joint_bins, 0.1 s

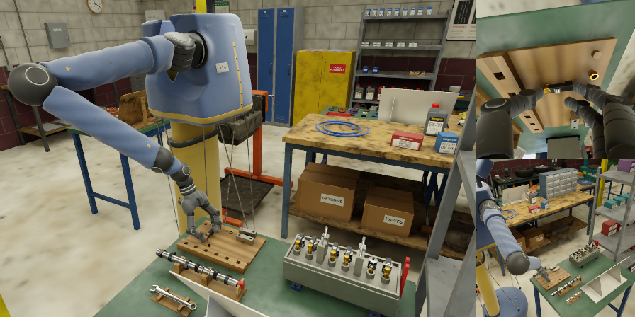R joints 64 88 -122 132 -10 -38 7, 407 -444 25, 40 9 -91, -5 100 8, 45, tips 0 -34 175, 15 40 177, -15 27 176. Torso joints 889. Camera 1124 -1098 763, -59 70 -41, 77 64 -2

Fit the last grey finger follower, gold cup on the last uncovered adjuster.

128 128 128 128 128 128 128 49 128 128 128 128 126 127 128 128 128 128
